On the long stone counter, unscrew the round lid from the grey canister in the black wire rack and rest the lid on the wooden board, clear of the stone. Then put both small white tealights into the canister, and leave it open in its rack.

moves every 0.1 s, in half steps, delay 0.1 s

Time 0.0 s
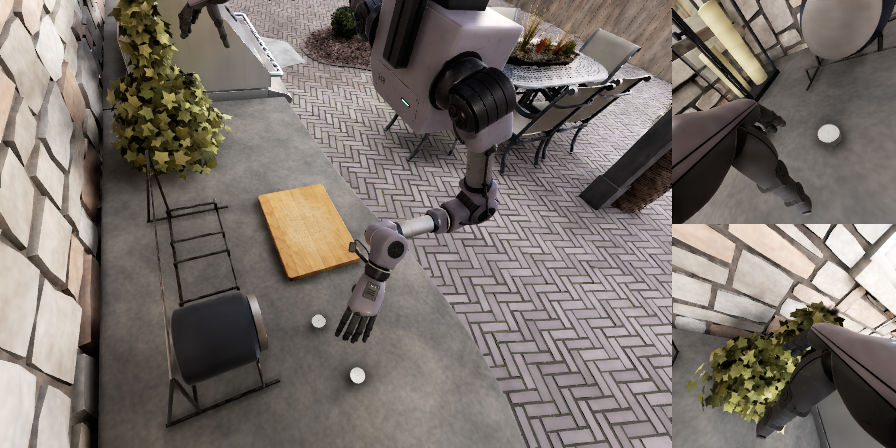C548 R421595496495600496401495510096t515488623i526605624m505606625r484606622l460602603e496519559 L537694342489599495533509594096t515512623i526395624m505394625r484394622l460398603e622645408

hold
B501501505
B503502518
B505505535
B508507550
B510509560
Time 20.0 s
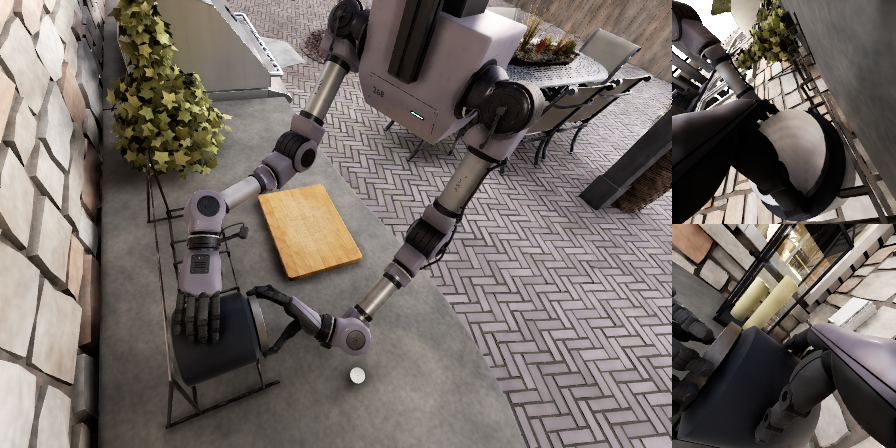C548 R458663323499591458522459411096t515484622i526606624m505606625r484606622l460602603e492634431 L481678324411501455544524413096t515514621i528377612m505377615r483382614l458389597e582651378

Rr500500501 L502500500
Ri498478505
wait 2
Rr500499500 L502500500
hold
Rr500499499
hold
Lt500489503i500509505m500505502
L504500499502500500500t500497501i500503502m500502501r500501500
L504500497502498502500t500501500i500500499m500499500r500499500
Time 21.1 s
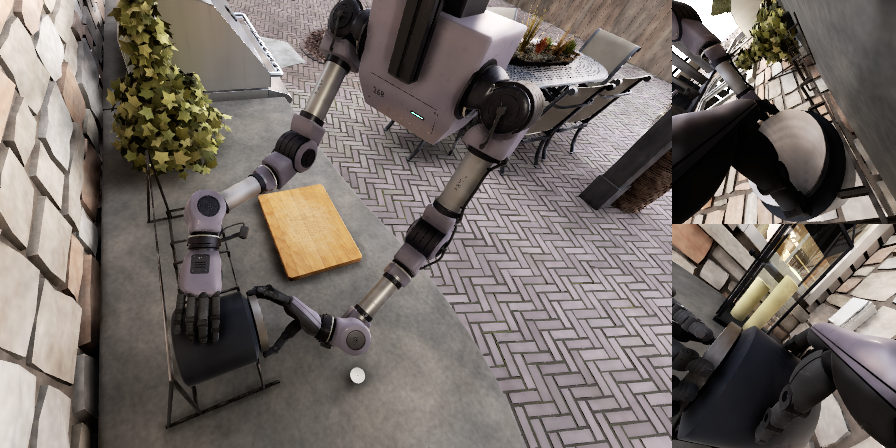C548 R458663323499591457522459412096t515484622i526606624m505606625r484606621l460602603e492635431 L481678324411501455544524413096t515515621i528377613m505377615r483382614l458389597e582651378

L504500497504498501500i500500499m500499499r500499499l500499499
Rr500500501 Lt500501500i500500499r500499499
L504502499502500500500t500501500m500500499r500499499l500498498
L504502499498500498500t500504499i500498498m500498497r500496497l499496497
Rm500476502 L502500500482500491500t500508496i501494494m500495494r500496497l499494495
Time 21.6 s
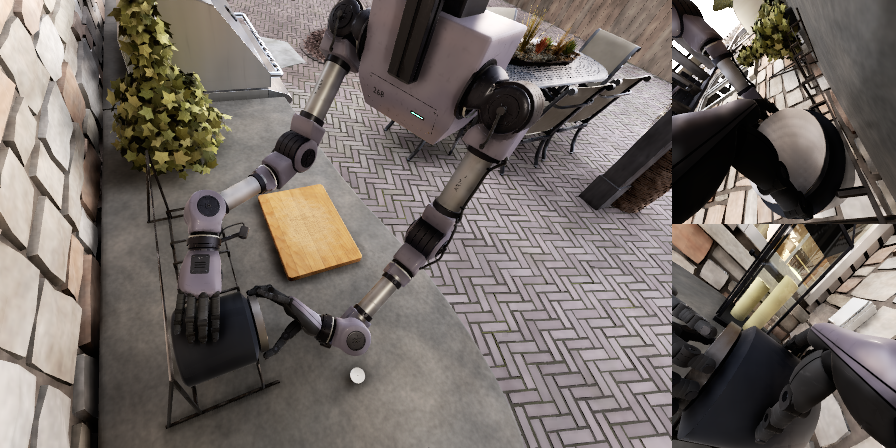C548 R458663323499591458522459411096t515484622i526606624m505606625r484607622l460602603e492635431 L481678324411501455544527414096t515517620i528374610m505374613r482380613l458390597e582651379

L502498502461502482500t500517489i501493494m500494493r499490491l498491491
L503498504439502473500t500516489m500493494r499490491l498489488
L502496502424500467500t500514490i500499499m500496497l498492491
L502494502418500464500m500499499l499496495
Rm500476501 L501496504420500464500t500504495i500501501r500499499l499497496
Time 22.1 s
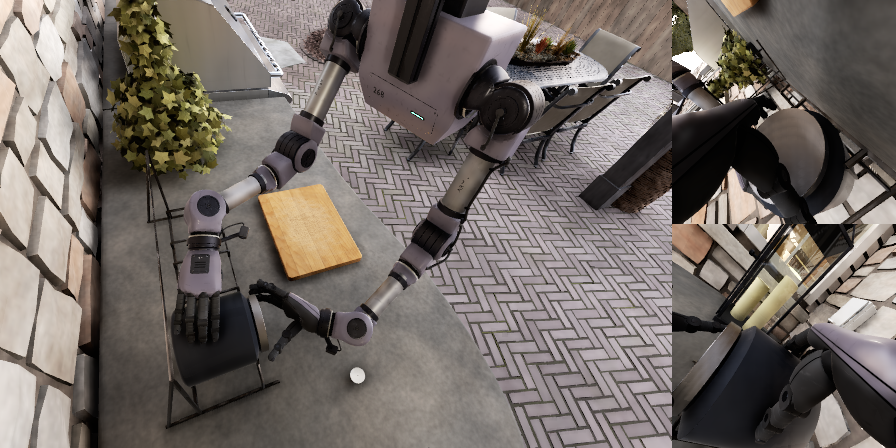C548 R458663323499590457522459412096t515484622i526605624m505606625r484606622l460602603e492635431 L481677324411499454545480413096t516533612i529367604m505366605r481368603l456378585e588652380

L499496504419500462500t500502498
Ri498478504 L499496504420502464500
L501498506417502462500
L501500506424500465500
L499500504437500471500
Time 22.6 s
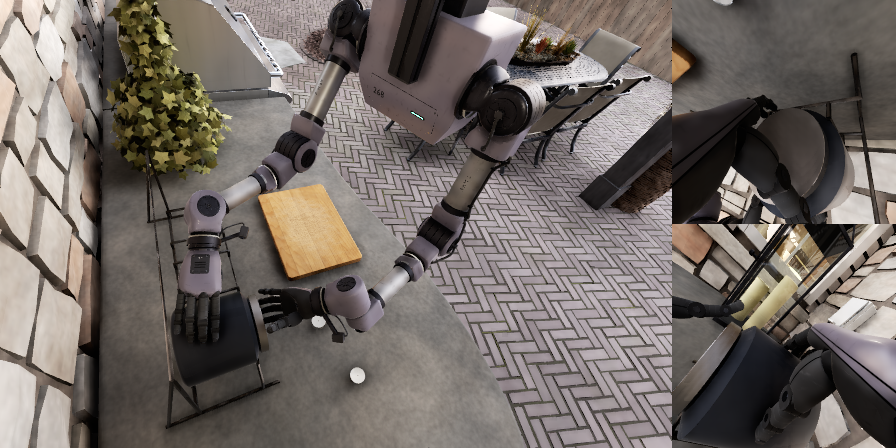C548 R458663323499590457522459412096t515484622i526605624m505606625r484606622l460602603e492635431 L481675324410495457526413457096t515538607i529368604m505367605r481367602l455375581e592653385

L499500504452500477500
L503502504476500488500
Ri498478505
L502502500
hold
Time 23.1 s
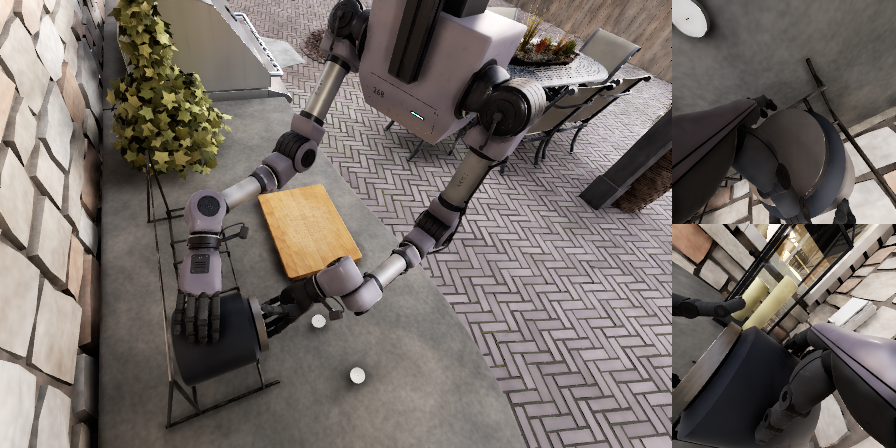C548 R458663323498590457522459412096t515484622i526606624m505606625r484606622l460602603e492635431 L480675325409494459510401491096t515538607i529368604m505367605r481367602l455375581e591654391

hold
hold
L500502502498500498500i500501502m500501502r500501501l500502502
Lt500497502i499505505m500505505r501505505l501504506
L501500504498500498500i499506505
Ri498479504m500477500 L502500502498500498500t500496503i499507506m500505505r501505504
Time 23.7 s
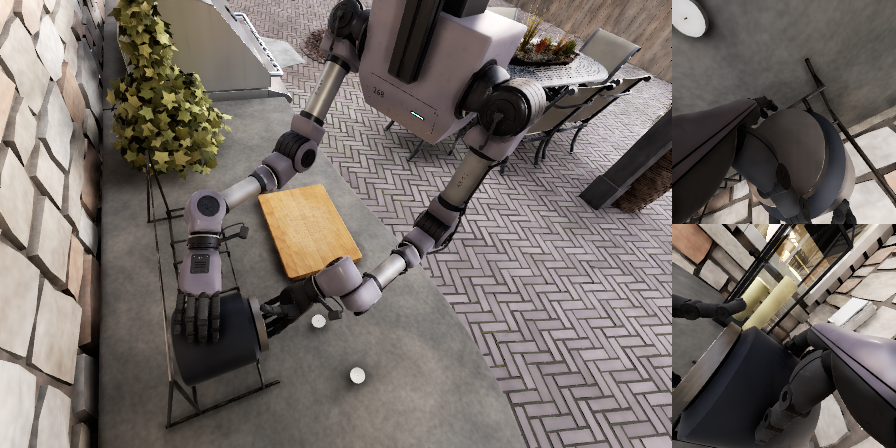C548 R458663323499590457522459412096t515484622i526605624m505606625r484606622l460602603e492635431 L480675325409495459510401492096t515537607i529369607m505368607r481369603l455377584e590654390

L502502502498500498500t500495503i499506504m500505504r501505504l501503504
L502502502498500498500t499495504i499505504m500505504r500504504l501504504
L500500502496500499500t499496505i500501500m500505504r500504504l501504505
Lt500496505i500499500m500505504r500504504l501504504
Rm500477501r500500499 L502500502498500498500t500495504m500505504r501505504l501504504
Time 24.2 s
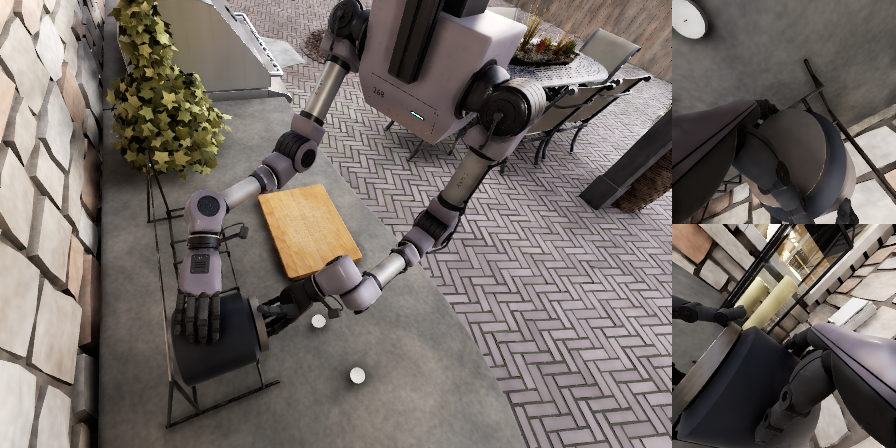C548 R458663323499590457522459412096t515484622i526606624m505606625r484606622l460602603e492635431 L480675325409495459508400495096t515530613i528376612m505377614r482376610l457383591e590654391

L502500502498500498500t500496502m500500499r501506504l501504504
L500500500496500499500t500497501i500501500m500500499r501506504l501504504
Ri498479505 Lr501506504l501505504
Rr500500501 L502500502498500498500i500502501r500500499l500501501
L502500500500500500500t500497502i500506503m500503501r500499499l500499499
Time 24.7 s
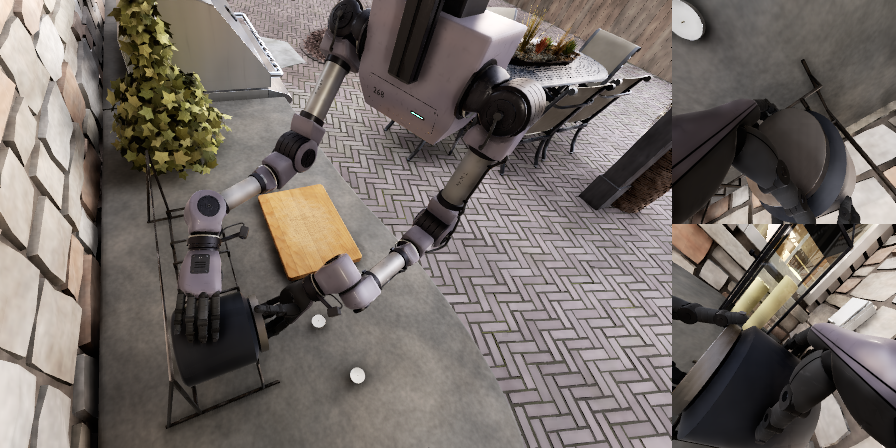C548 R458663323499590457522459412096t515484622i526606624m505606625r484606621l460602603e492635431 L480675325409495460507400497096t515526616i528375611m505377615r483384616l458390597e590654392

L502500500513500506500t499489505i499509505m500505502
L504500499530500514500t499483507i499512506m500507502r500503501l500499499
L504500497550500523500i500511505
L504500497565500531500t501485505i499511505m500507502
L504502497571500530500t502481506i499518510m500515507r500502501l500499499
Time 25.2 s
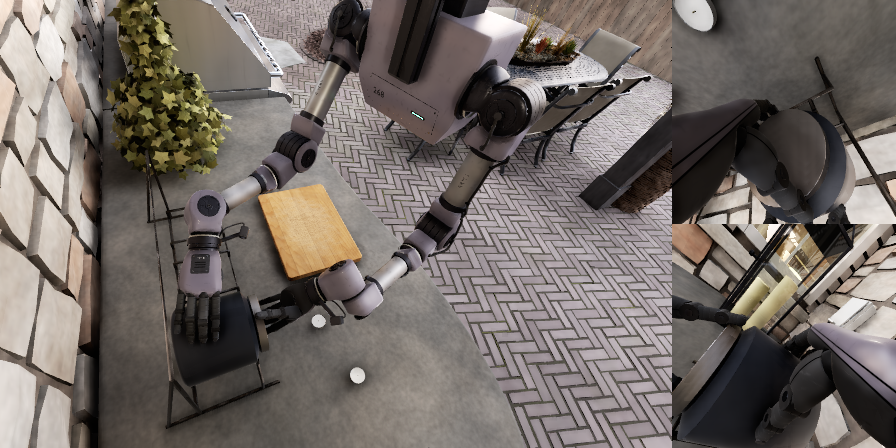C548 R458663323499590457522459412096t515484622i526605624m505606625r484607622l460602603e492635431 L481676325409495458517404476096t514520620i528379613m505378615r483384615l459391598e592653388

L504502497574500531500t503476505l501503502
L504500497572500532500l501504503
L501498496570500532500
L501500496572500532500t500479504i499518507r500503501
L503502495570498532500
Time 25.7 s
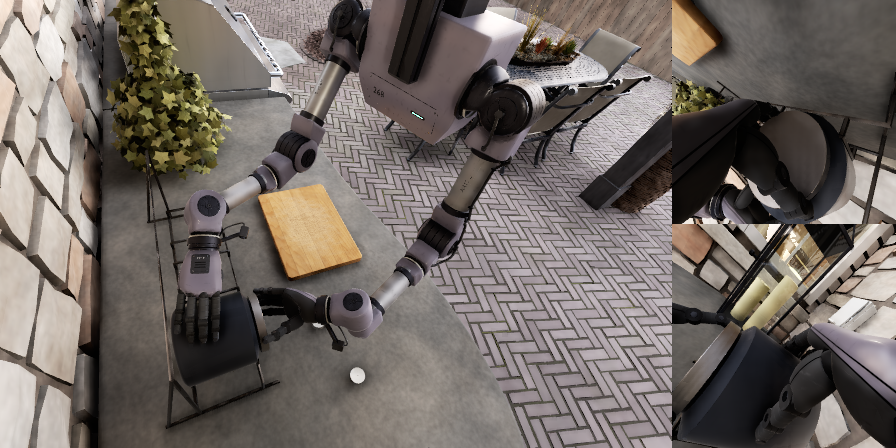C548 R458663323499591458522459411096t515484622i526605624m505606625r484607622l460602603e492634431 L481677325410498456539448424096t516517620i528378615m505380618r483384616l460395602e591652381

Ri498479504m500478501 L504502497572498534500
Rm500478501 L504502497568498532500
Ri498479504m500478502 L503502495557496526500
L503502495543496518500
L503502495524496511500
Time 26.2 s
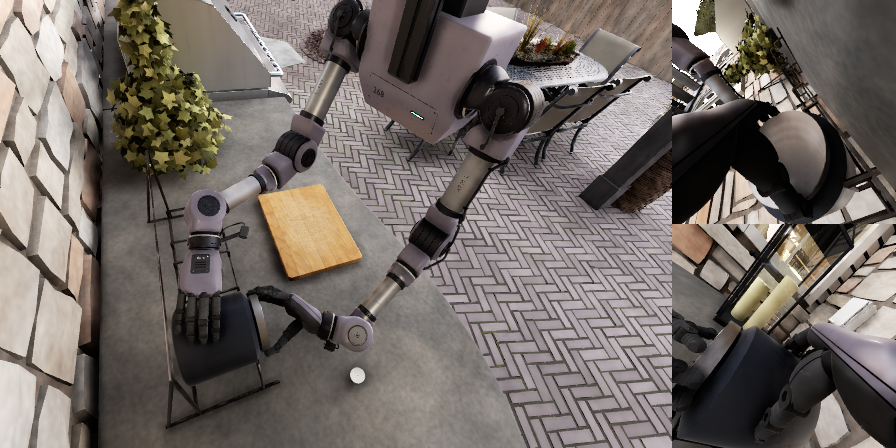C548 R458663323499591458522459411096t516485622i526606624m505607625r484607622l460602603e492634431 L482678325410501456544513411096t515516620i528379615m505380619r483385616l460395601e584651379

Rt504537505 Li499517507m500512503r500503502
Ri498478505
Rr500499499 Li499517507r500504502
Rm500476502 Li499517507r500506502
Rt503536505 L506500497
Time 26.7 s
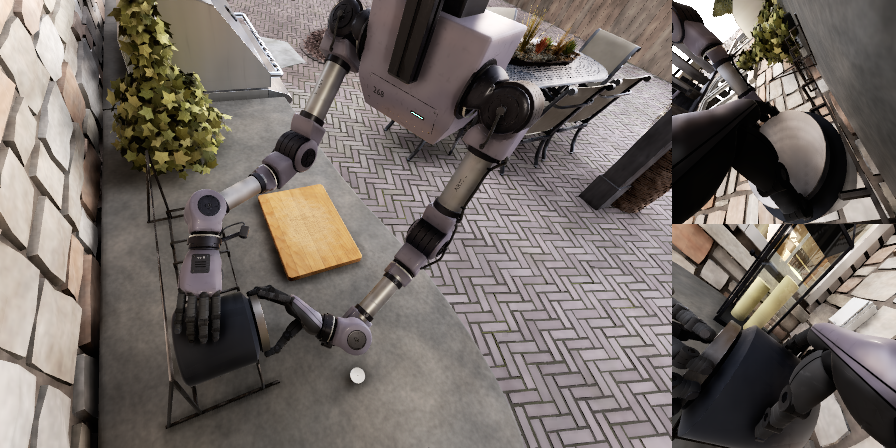C548 R458663323499591458522459411096t516486622i526607624m505607625r484607621l460602603e492635431 L482678325410501456543525413096t516516620i528379615m505380618r483385617l460395601e583651379

Ri498477505 L510502498
Rt503535505m500476501r500499501 L514502500t499479505i499517507r500505502
Rr500500501 Li499517507r500505502
Rt502535505m500475501 Li500516507m500511503r500505502
Rt501534505i498476505 Li500516507r500505502
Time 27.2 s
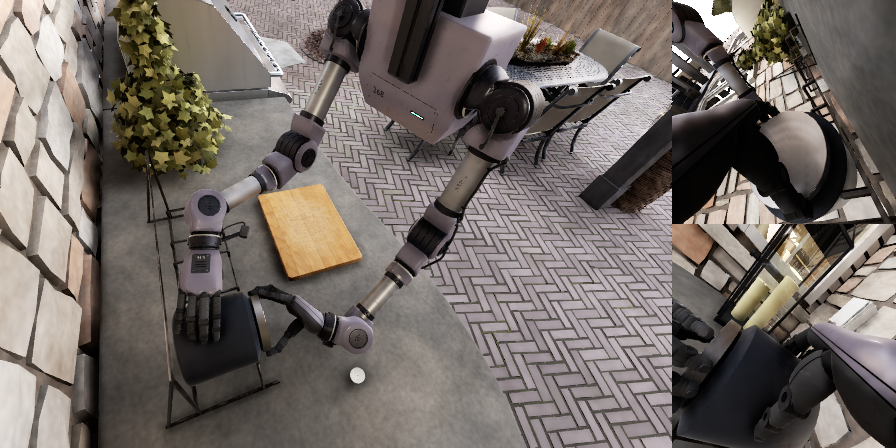C548 R458663323499591458522459411096t516485622i526606624m505607625r484607622l460602603e493635431 L483678325411501455544525413096t516517620i528379615m505380619r483385617l460395601e584651379

Li500516507r500505502
Li500516507r500506502
Rt500533505 Li500516507r500506502
Li500516507r500506502
Lt499479505i500516507r500506502
Rt500532506i498476505 Li500516507r500506502
Lt498478504i500516507r500506502
Rt500531506 Li500516507r500506502
Rt500532506 Li500516507r500506502
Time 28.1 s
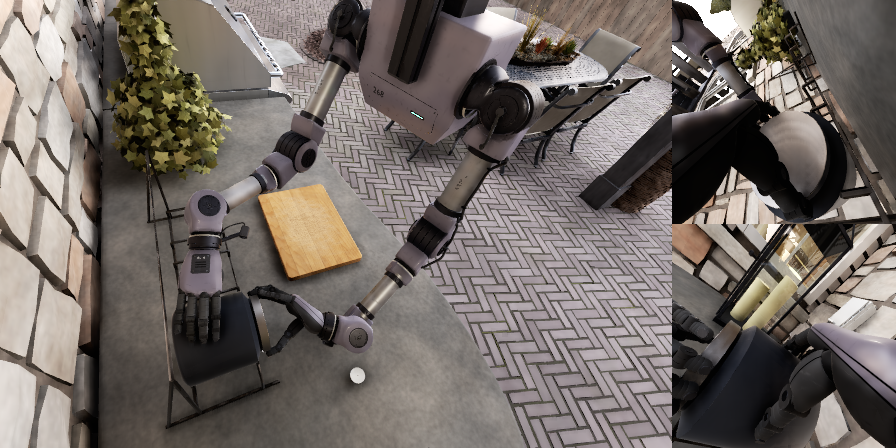C548 R458663323499591458521459411096t515484622i526605624m505606625r484606622l460602603e493635431 L483678325411501454544525414096t515516620i528379615m505379618r483385617l460395601e584651380

Li500516507r500507502
Rt500533506 Li500516507m500511503r500507503
Li500516507r500506502
Rt500534506 Li500516507r500507503
Li500516507m500510502r500507503
Rt500535506 Li500516507r500507503
Li500516507r500508503
Rt500536506 Li500516507r500509503
Rm500477501 Lt499478505i500516507r500509503
Rt500537506 Li500516507r500509503
Li500516507r500508503
Rt500537505 Li501515507r500508503
Li501515507r500508503
Li501516507r500509503
Rt500537505 Li501516507r500509503
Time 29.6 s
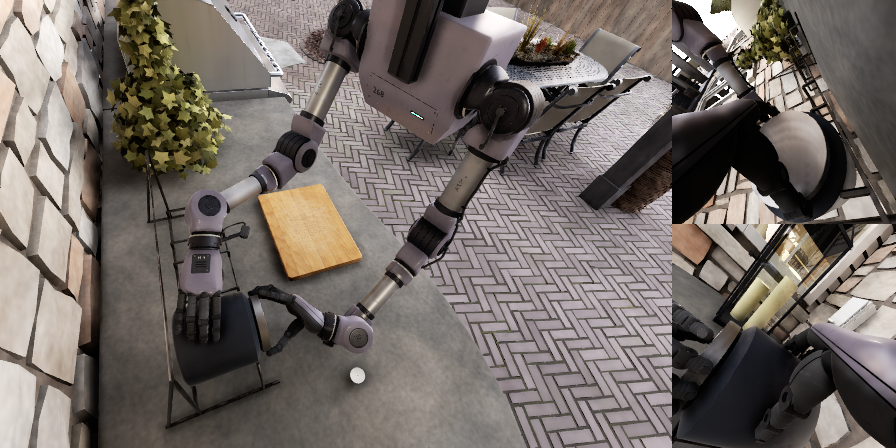C548 R458663323499591458521459411096t515485622i526606624m505606625r484606622l460602603e493635431 L483678325411501454544525414096t515516620i528378615m505379618r483385617l460395601e584651380

Li501516507r500509503
Lt499477504i501516506m500509502r500508503
Li501516507r500508503
Rt499536506 Li501515507r500509503
Lt499477505i501515507r500509503
Rt499535506 Li501516507r500509503
Li501516507r500509503
Li501516507r500509503
Li501516507r500509503
Rt500536506 Li501516507r500509503
Rm500478501 Li501516507r499509503
Li501515507r499509503
Li501515507r499509503
Li501515507r499509503
Li501516507r499509503
Li501516507r499509503
Rt500535505 Li501516507r499509503
Li501515507r499509503
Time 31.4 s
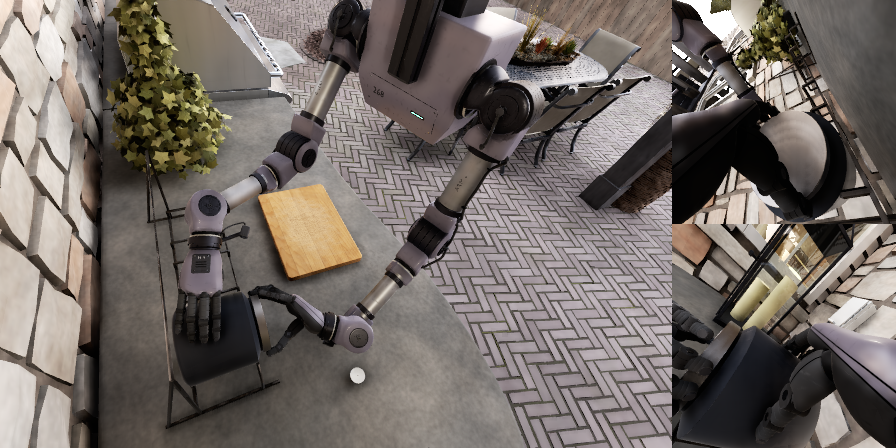C548 R459663323499591458521459411096t515485622i526605624m505606625r484606622l460602603e493635431 L483678325411501454544525414096t515516620i528378615m505379618r483385617l460395601e584651380

Lt499476505i501515507r499509503
Ri498477504 Li501515507r499509503
Rt500536505 Li501515507r499510503
Li501516507r499510503
Li501516507r499510503
Ri498477505 Li501515507r499509503
Rt500535506 Li501515506r499509503
Rt500534506 Li501515506r499509503
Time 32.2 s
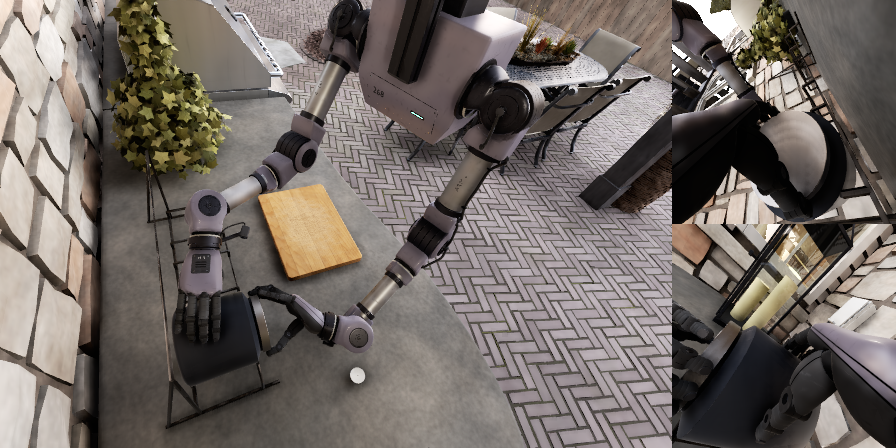C548 R458663323499591458521459411096t514485622i526606624m505606625r484606622l460602603e493635431 L483678325411501454545525414096t515516620i528378615m505379618r483385617l460395601e584651380

Rt500533506 Li501515506r499509503
Li501515507r499509503
Lt498476504i502515507r499509503
Rt500534506 Li502515507r499509503
Li502515507r499509503
Rt501535506 Li502515507r499510503
Li502515507r499510503
Rt501536506m500479501 Li502515507r499510503
Li502515507r499509503
Li502515507r499509503
Rt501537505i498478504 Li502515507r499509503
Li502515507r499510503
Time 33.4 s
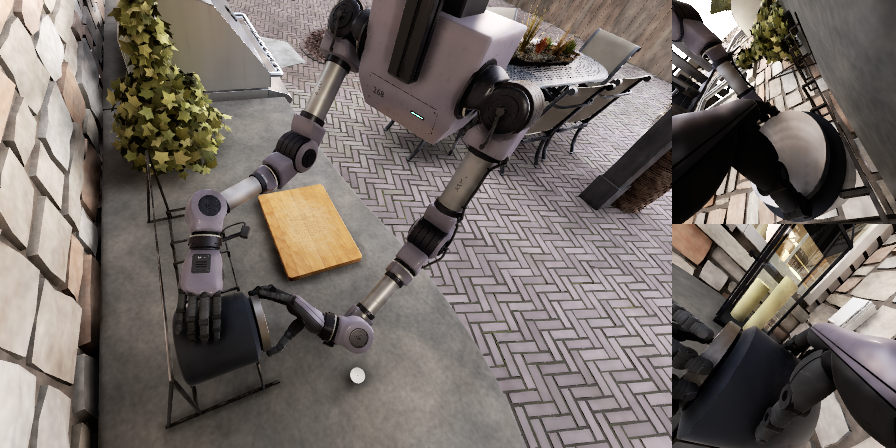C548 R459663323499591458521459411096t515485622i526605624m505606625r484606622l460602603e493635431 L483678325411501454544525414096t515515620i528378615m505379618r483385617l460395601e584651380

Li502515507r499510503
Rt501538505 Li502515507r499510503
Rt501537505 Li502515507r499509503
Li502515507r499509503
Rt501536505 Li502515507r499509503
Rt501535505i498477505 Li502515507r499509504
Li502515507r499510504
Rt501534505 Li502515507r499510504
Li502515507r499512504
Rt500533506 Li502515507r499512504
Rt500532506 Li502515507r499511504
Li502515507r499511504
Rt500532506 Li502515507r499512504
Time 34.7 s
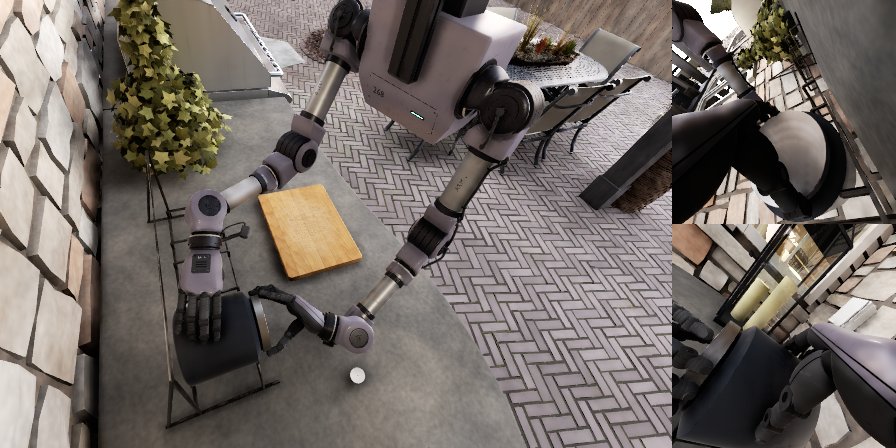C548 R459663323499591458521459411096t515485622i526605624m505606625r484607622l460602603e493635431 L483678325411501455544525414096t515515620i528378615m505379618r483385617l460395601e584651380

Li502515507r499512504
Li502515507r499512504
Rt500533506 Li502515507r499512504
Li502515507r499512504
Rt501534506 Li502515507r499512504
Ri498478505 Li502515506r499512504
Rt501535506 Li502515506r499512504
Li502514506r499512504
Li502514507r499512504
Rt501536505 Li502514507r499512504
Li502514507r499512504
Rt501537505 Li502515506r499512504
Li502515506r499512504
Li502514506r499512504
Li502514507r499512504
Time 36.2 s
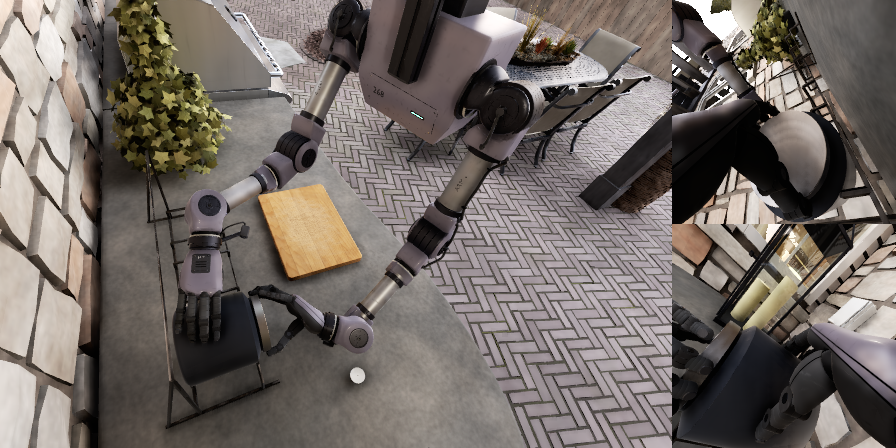C548 R459663323499591458521459411096t515485622i526605624m505606625r484607622l460602603e493635431 L483678325411501454544525414096t515515620i528378615m505379618r483385617l460395601e584651380

Rt501536505 Li503514507r499512504
Rt501535505i498478504 Li503514507r499512504
Li503514506r499512504
Rt501534505 Li503515506m501509502r499512504
Rt500533506m500479502 Li503514506m501509502r499512504
Li503514506m501509502r499512504
Rt500532506 Li503514507r499512504
Ri498478505 Li503514507r499512504
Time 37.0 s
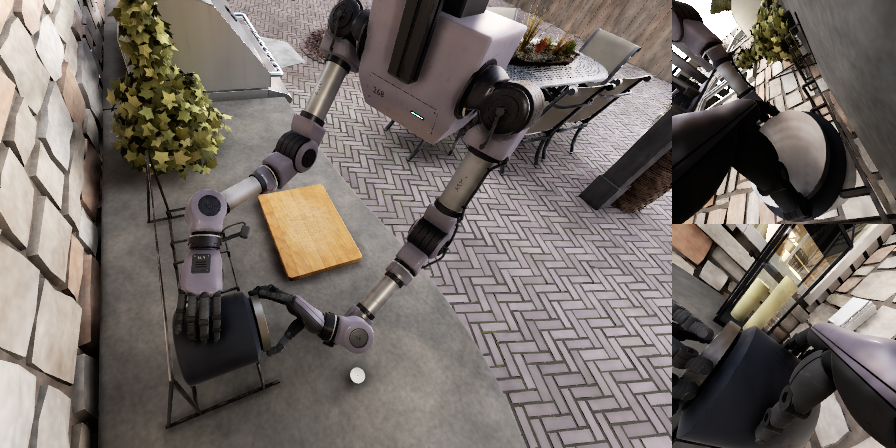C548 R459663323499591458521459411096t515485622i526605624m505606625r484607622l460602603e493635431 L483678325411501454544525414096t515515620i528378615m505379618r483385617l460395601e584651380

Rm500480502 Li503514507r499512504
Rt500533506 Li503514507r499512504
Li503515507r499512504
Rt501534506 Li503515507r499512504
Li503515506m501509502r499512504
Ri498479504m500480501 Li503515506m501509502r499512504
Rt501535505 Li503514506m501509502r499512504
Li503514507r499512504
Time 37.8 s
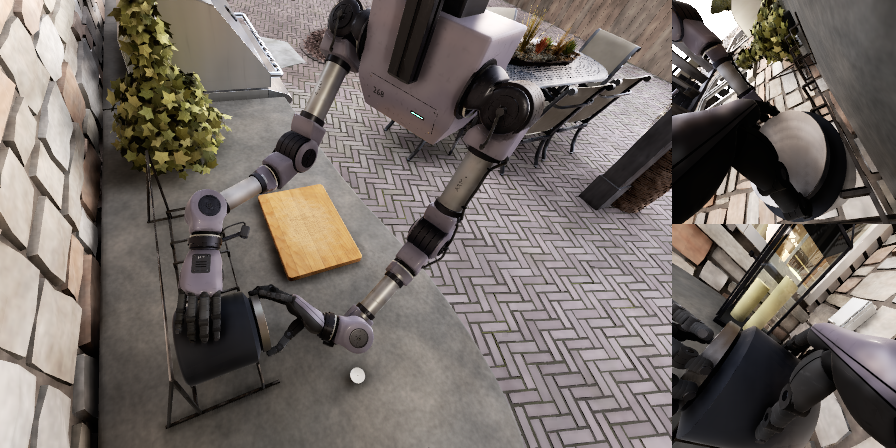C548 R459663323499591458521459411096t515485622i526605624m505606625r484607622l460602603e493635431 L483678325411501454544525414096t515515620i528378615m505379618r483385617l460395601e584651380

Rt501535505 Li503514507r499512504
Rt501536505 Li503514507r499512504
Rt501535505 Li503514507r498512504
Li503514506r498512504
Rt501534505 Li503514506m501509502r498512504
Ri498478505 Li503514506m501509502r498512504
Rt500533506 Li503514507r498512504
Rt500532506 Li503514507m501509503r498512504
Li503514507m501509503r498512504
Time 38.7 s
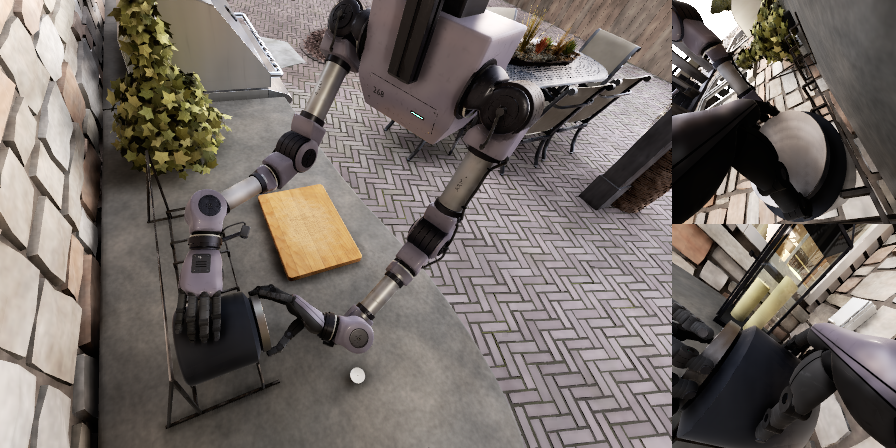C548 R459663323499591458521459411096t515485622i526605624m505607625r484607622l460602603e493635431 L483678325411501454544525414096t515515620i528378615m505379618r483385617l460395601e584651380

Rt500532506 Li503514507m501509503r498512504
Li503514506m501509502r498512504
Li503514506m501509502r498512504
Rt501533506 Li503514506m501509502r498512504
Li503514506m501509502r498512504
Li503514506m501509502r498512504
Rt501534505i498479504 Li503514506m501509502r498512504
Li503514507m501509503r498512504
Rt501535505m500481501 Li503513507m501509503r498512504
Li503514507m501509503r498512504
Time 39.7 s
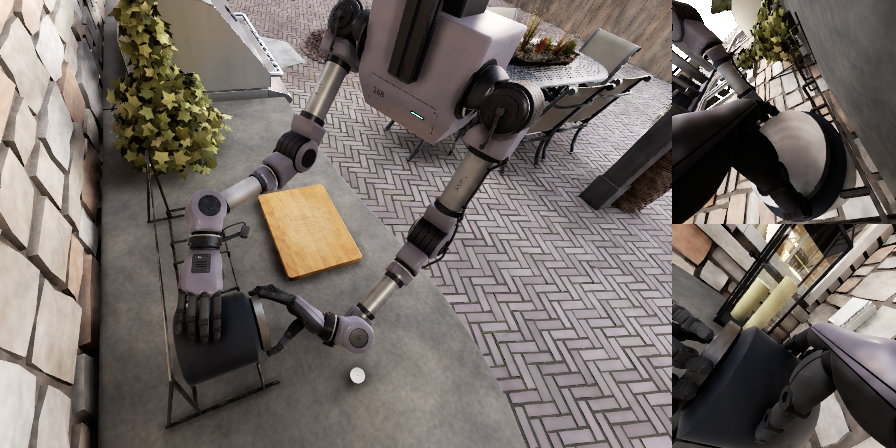C548 R459663323499591458521459411096t515485622i526606624m505606625r484607622l460602603e493635431 L483678325411501455544525414096t515515620i528378615m505379618r483385617l460395601e584651380

Rt501536505 Li503514506m501509502r498512504
L504502501504500501500i503514506m501509502r498512504
Rt501535506 L505502503510500502500i504514506m501509502r498512504
Rt501534506 L505502503513500504500i504513506m501509502r498512504
Rt501533506i498479505 L507502503511500504500t499475505i504513506m501509502r498511504
L506502501507500503500i504512506m501509502r498511504
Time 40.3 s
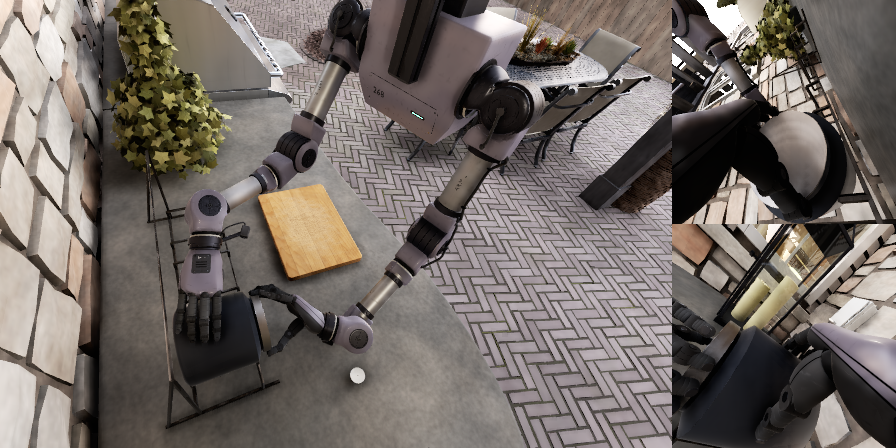C548 R459663323499591458521459411096t515485622i526606624m505606625r484607622l460602603e493635431 L483678325411502455543531415096t515516620i528379615m505379618r483385618l460395601e583651380

Rt501534506 Li504512506m501509502r498511504
Li504512506m501508502r498512504
Li504512505m501508502r498512504
Rt501535506 Li504512505m501508502r498512504
Li504512505m501508502r498512504
Li504512505m501508502r498512504
Rt501536506 Li504512505m501508502r498512504
Rt501536505 Li504512505r498512504
Lt500480505i502509505m501507502r498508503
Rm500481502 L504502499t500492502i501503502m500503501r499503501
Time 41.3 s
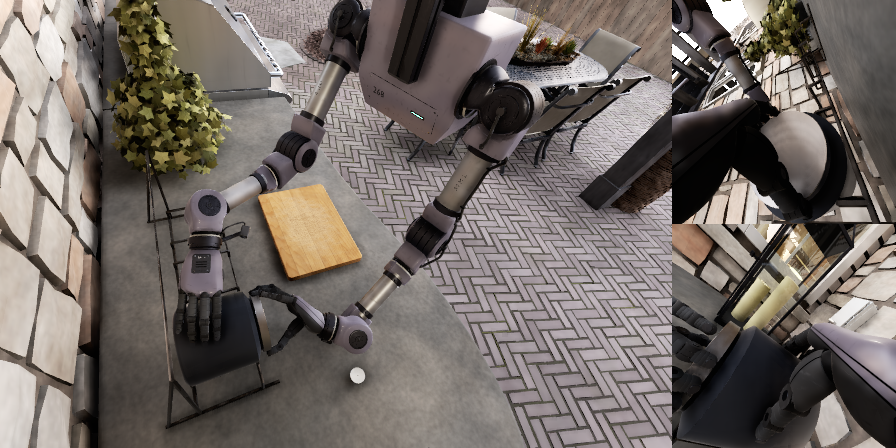C548 R459663323499591458522459411096t515485622i526605624m505606625r484607622l460602603e493635431 L483678326411501455543534416096t515516620i528379615m505379618r483386618l460395601e583651380

L501500496498500498500t500501500i500500499m500499500r500499500
Rt502536505 Ll500499499
L504502497495502497500t499501500i500501500m500500499r500500499
L504502499t499501500i500500501m500500499r500500499l499497498
Rt503535505i498479504 L504502501495500497500t499503499i500498499m500498497r500498498
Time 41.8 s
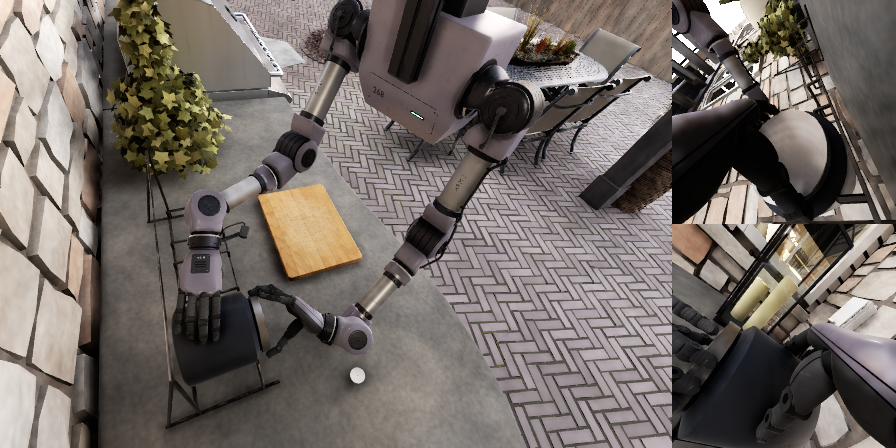C548 R458663323499591458521459411096t514485622i526605624m505607625r484607622l460602603e493635431 L482678325411501455543532416096t515518620i528376613m505377617r483383617l460397602e583651380

Rt503534505 L504502501483500493500t500507497i500496496m500495494r500497497l498493495
L502502502467502485500t500514490i501493492m500493491r499488489l498490492
Rt503533506m500480502 L500498502450502477500t501515489i501493492m500492492r499490491l497485485
Rt503532506 L500498502437500471500t500515489m500494494r499489490
L500498500433500470500t499519489i500499498
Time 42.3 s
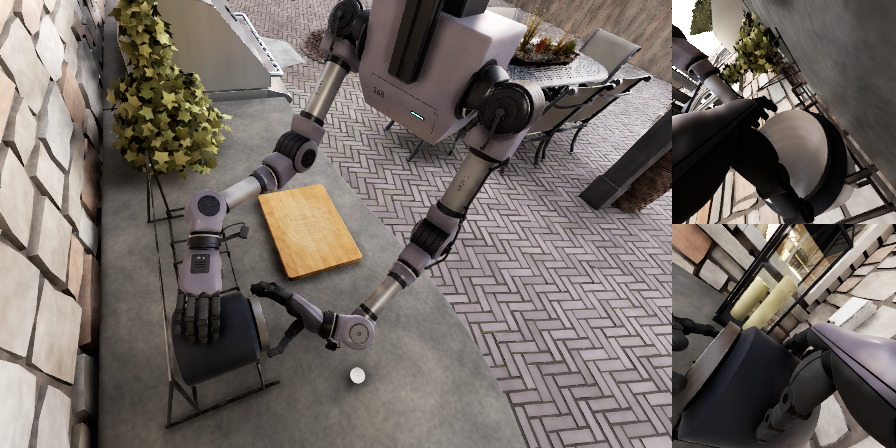C548 R458663323499591458521459411096t513485622i526605624m505607625r484607622l460602603e492635431 L482677325411500455545500411096t517518618i529368605m505368607r482372606l456381590e586651380

Rt504531506 L498496500431500470500m500499499
Rt504532506 L498496502430500468500i500500501l499497496
Rm500480501 L499496504430502468500l499497496
Rt505532506i498480505 L499498504433502470500l499497496
Rt505533506 L499498504432500468500l499498497
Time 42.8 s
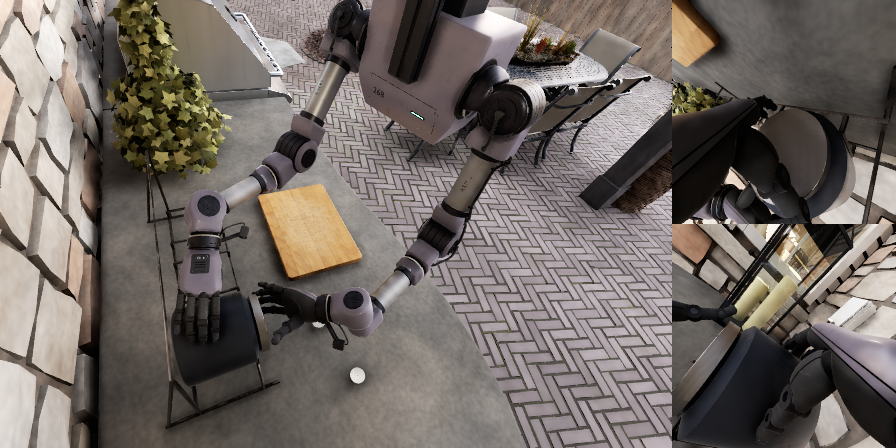C548 R458663323499590457521459411096t514485622i526605624m505606625r484607622l460602603e492635431 L482676325410496456535434434096t515538607i529367604m505366605r481367602l455377584e592653382

L499498504432500468500
L498500502433500470500
L498500502443500474500
Rt505534506 L499500504457500480500
Rm500481501 L501502504476500488500
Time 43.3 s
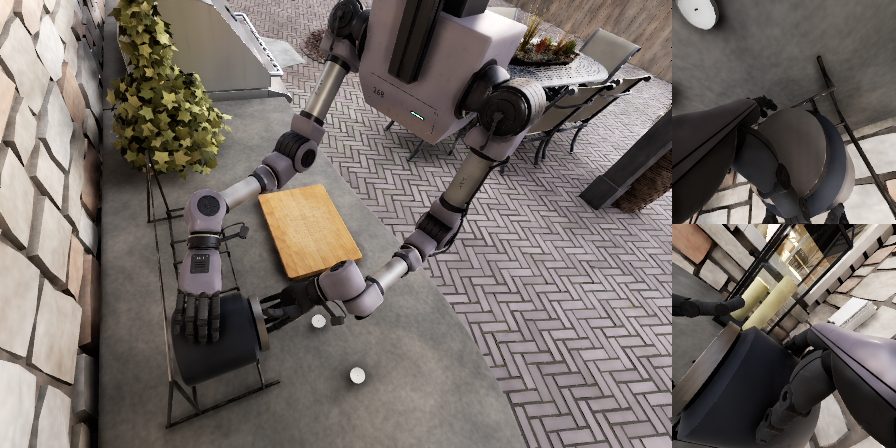C548 R458663323499590457521459412096t514485622i526605625m505606625r484607622l460602603e492635431 L480675325409494459514402484096t515538607i529367605m505366605r481367602l455376583e592654389

L500502502493500495500
hold
Rt506535505i498481504 L502502502
hold
hold
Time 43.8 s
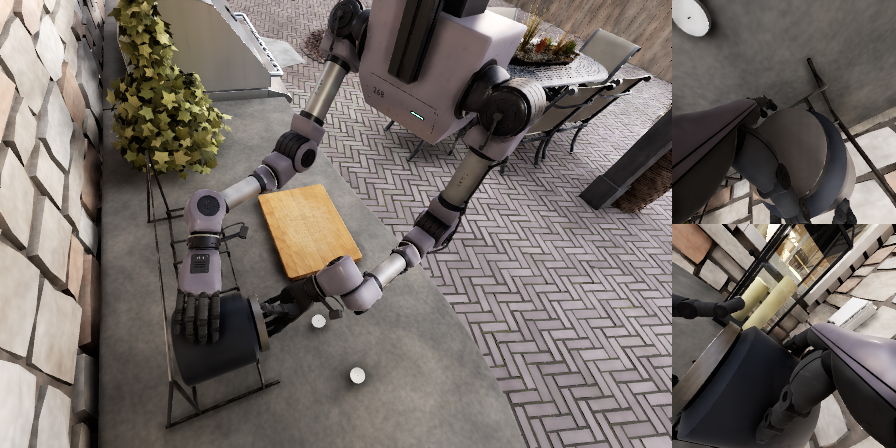C548 R458663323499590457522459412096t514485622i526606624m505606625r484607622l460602603e492635431 L480675326409494459510401491096t515538607i529367605m505366605r481367602l455376583e591654391

Rt506535505 L502502500498500498500t500499501i499505504m500504504r500503503l501503504
L502502498t500497502i499507506m500506505r501505505l501505506
Rt506533506 L502500500498500498500i499506505m500505505r501505505l501505506
L502500500498500498500t500495503i499505505m500505505r501505505l501505505
Rt505532506 L502502502498500498500t500495504i499505504m500505504r501506504l501505505
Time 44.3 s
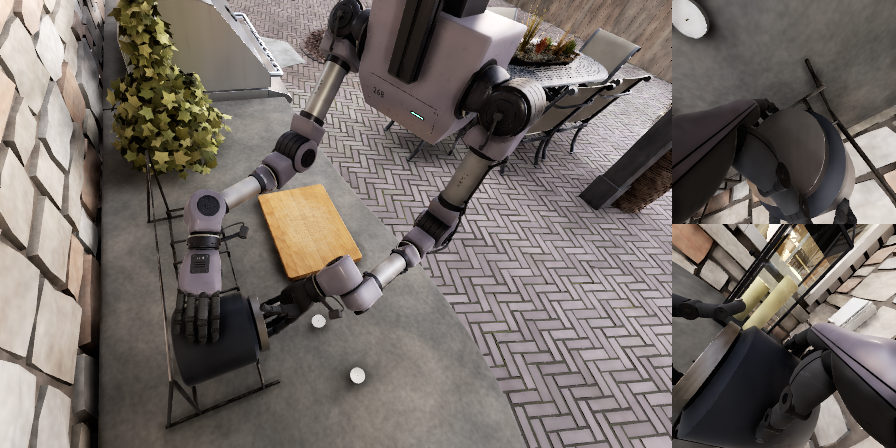C548 R458663323499591458522459412096t515485622i526606624m505607625r484607622l460602603e492635431 L480675325409495459509401493096t515535608i528374610m505372610r482372607l457382590e591654391

L502502502498500498500t500495505i499506504m500506504r501506505l501505504
Ri498480505 L502500502496500499500t500496505i500501500m500506504r501505504l501504504
Lt500495505m500505504r500505504l501504504
L500500500498500500500t500496503m500499500r501506504l501504504
Rt506533506 L500500500498500498500t500497501m500499499r501505504l501505503
